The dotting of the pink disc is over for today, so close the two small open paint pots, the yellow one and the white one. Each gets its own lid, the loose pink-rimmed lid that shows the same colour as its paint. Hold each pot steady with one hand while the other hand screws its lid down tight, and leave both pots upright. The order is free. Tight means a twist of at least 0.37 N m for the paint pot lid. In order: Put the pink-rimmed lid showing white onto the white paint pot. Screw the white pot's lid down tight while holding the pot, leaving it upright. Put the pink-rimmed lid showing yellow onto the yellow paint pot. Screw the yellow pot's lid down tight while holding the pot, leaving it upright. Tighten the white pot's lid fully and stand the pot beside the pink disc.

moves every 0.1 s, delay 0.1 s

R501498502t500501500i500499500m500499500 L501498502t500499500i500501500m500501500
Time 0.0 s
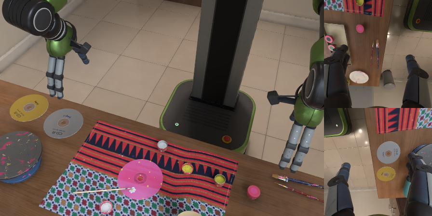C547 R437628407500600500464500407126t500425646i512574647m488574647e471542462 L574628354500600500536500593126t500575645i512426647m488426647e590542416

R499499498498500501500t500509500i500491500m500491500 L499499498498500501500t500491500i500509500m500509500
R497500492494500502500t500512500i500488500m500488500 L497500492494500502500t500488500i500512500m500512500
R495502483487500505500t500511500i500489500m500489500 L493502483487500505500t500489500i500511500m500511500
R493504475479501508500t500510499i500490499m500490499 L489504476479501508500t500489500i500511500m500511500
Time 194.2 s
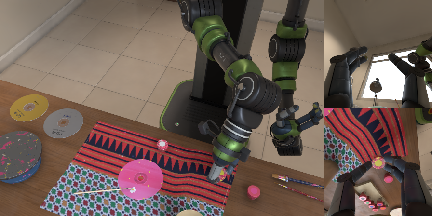C547 R536655347501600501565499576024t500479645i512522647m488519647e527599444 L601646393513402485401488493047t500532645i512468647m488469646e610648470

R499498502
hold
hold
hold
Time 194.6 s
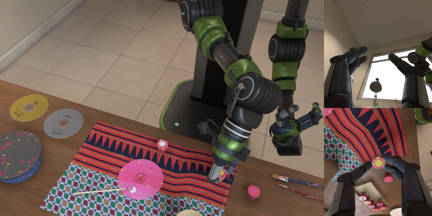C547 R536654347501600501564499576024t500479645i512522647m488519647e527599444 L601646393513402485401488493047t500532645i512468647m488469646e610648470

hold
hold
hold
hold
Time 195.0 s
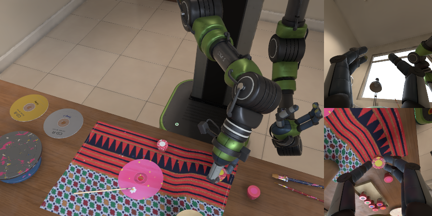C547 R536654347501600501565499576024t500479645i512522647m488519647e527599444 L601646393513402485401488493047t500532645i512468647m488469646e610648470

hold
hold
hold
hold
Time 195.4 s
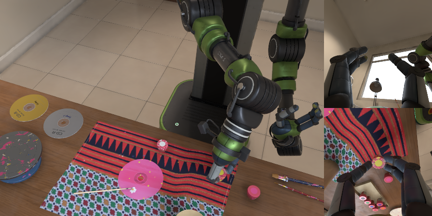C547 R536654347501600501565499576024t500479645i512522647m488519647e527599444 L601646393513402485401488493047t500532645i512468647m488469646e610648470

hold
R500504502
R500510502500500499500
R500516502501500498500
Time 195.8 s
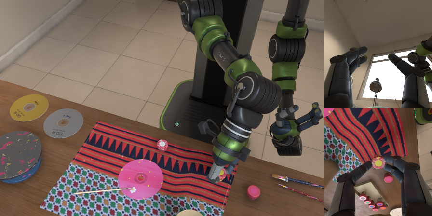C547 R536655347501600501565499576024t500479645i512522647m488519647e527599444 L601646393513402485401488493047t500532645i512468647m488469646e610648470

R500518501
R500515501
R500511501500500499500
hold
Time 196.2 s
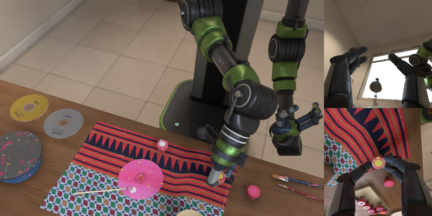C547 R537660347502600502564497576024t500479645i512522647m488519647e526598444 L601646393513402485401488493047t500532645i512468647m488469646e610648470

hold
hold
R499500502
hold
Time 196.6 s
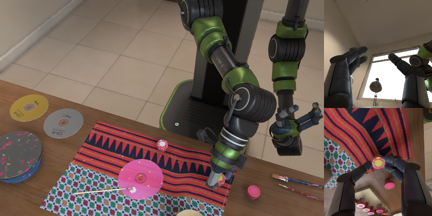C547 R537661347503600502565497576024t500479645i512522647m488519647e526598444 L601646393513402485401488493047t500532645i512468647m488469646e610648470

hold
hold
hold
hold
